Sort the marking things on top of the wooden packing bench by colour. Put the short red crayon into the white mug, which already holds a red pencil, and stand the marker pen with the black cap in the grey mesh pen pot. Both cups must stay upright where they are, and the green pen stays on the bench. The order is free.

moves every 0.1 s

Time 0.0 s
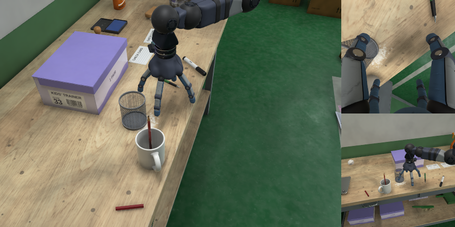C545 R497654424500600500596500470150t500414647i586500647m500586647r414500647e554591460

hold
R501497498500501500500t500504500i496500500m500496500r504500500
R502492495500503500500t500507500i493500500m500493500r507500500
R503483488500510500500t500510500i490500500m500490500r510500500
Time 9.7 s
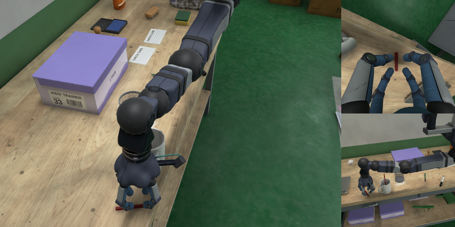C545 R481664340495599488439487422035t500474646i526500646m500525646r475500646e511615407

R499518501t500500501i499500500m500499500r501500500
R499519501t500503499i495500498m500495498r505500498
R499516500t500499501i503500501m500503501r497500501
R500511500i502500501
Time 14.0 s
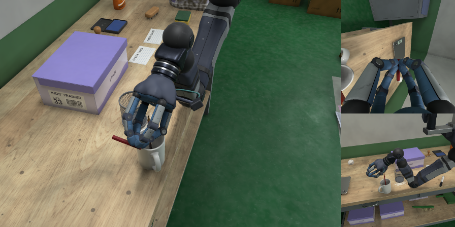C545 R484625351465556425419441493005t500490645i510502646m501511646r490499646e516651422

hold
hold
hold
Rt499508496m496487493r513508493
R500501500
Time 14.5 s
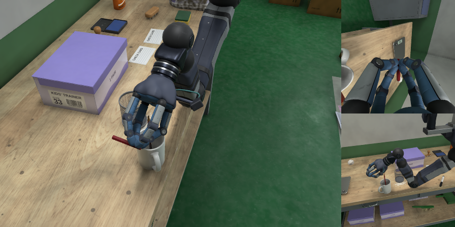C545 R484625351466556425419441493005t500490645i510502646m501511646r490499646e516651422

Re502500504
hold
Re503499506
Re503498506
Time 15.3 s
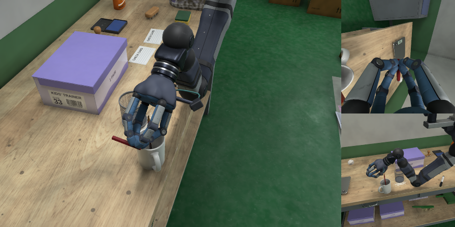C545 R484625351465556425420441493005t500490645i510502646m501511646r490499646e518649427

Rt499507495i485495490m495487492r513508492e505495511
Re505494512
Re506494512
Re506493512
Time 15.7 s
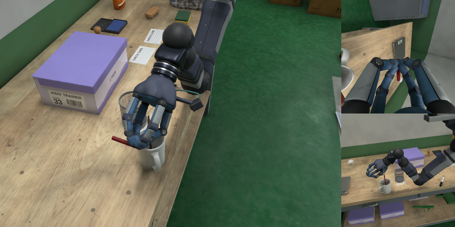C545 R484625351466556425419441493005t500490645i510502646m501512646r490499646e520646431

Re506492513
Re506491514
Re506490514
Re506490514
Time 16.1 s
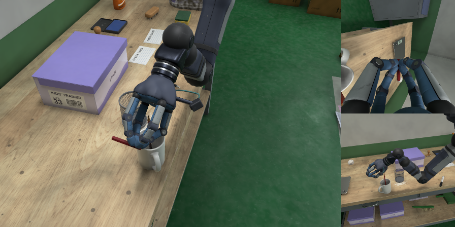C545 R484625351465556425419441493005t500490645i510502646m501512646r490499646e523642436

Re506489513
Rt499507497i485494492e506489513
Re506488513
Re506487513
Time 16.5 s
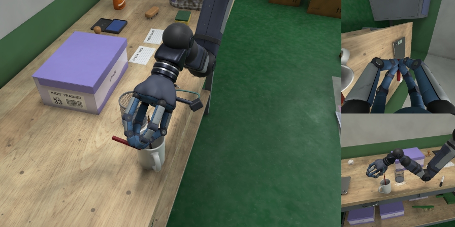C545 R484625351466556425419441493005t500490645i510502646m501512646r490499646e525637442

Re505487513
Re506487512
Re506486511
Re506485511
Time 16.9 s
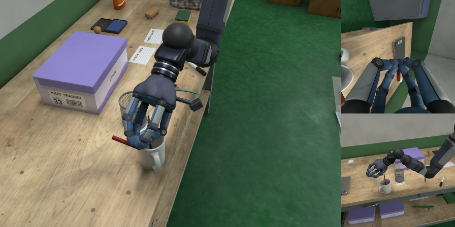C545 R484625351466556425419441493005t500490645i510502646m501512646r490499646e527631446

Re506485511
Re505485511
Rt499507496m494487493e505485510
Re504484509
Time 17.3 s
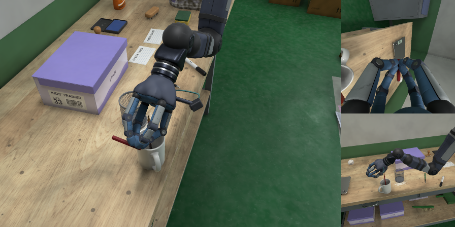C545 R484625351466556425419441493005t500490645i510502646m501512646r490499646e529624451

Re504485509
R500499500e503488507
Re502490506
Re502492505
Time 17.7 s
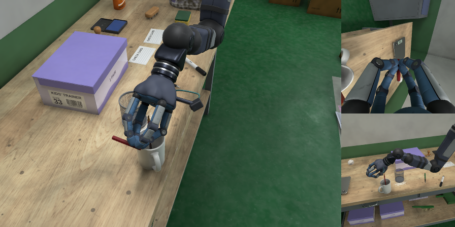C545 R484625351466556425419441493005t500490645i510502646m501512646r490499646e531619453

Rt499507496e502492504
Rt499507496
R500499500t499507496e501495503
Rt499507496
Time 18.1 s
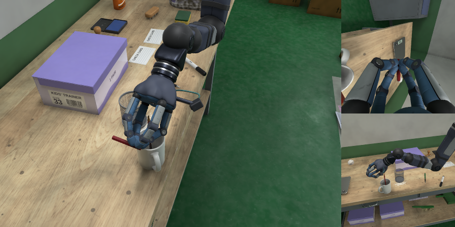C545 R484625351466556425420441493005t500490645i510502646m501512646r490499646e531616454

Rt499507496
R500500501500500500500t499507496
Rt499507496
Rt499507496
Rt499507496
Rt499507496
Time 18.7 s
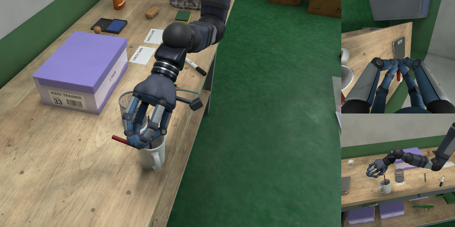C545 R484625351465556425420441493005t500490645i510502646m501512646r490499646e531616455

R499498502499501500500t499507496
R498494506496503499500t499507496
R496489515492506496500t499507496
R494483526486511493500t499507496
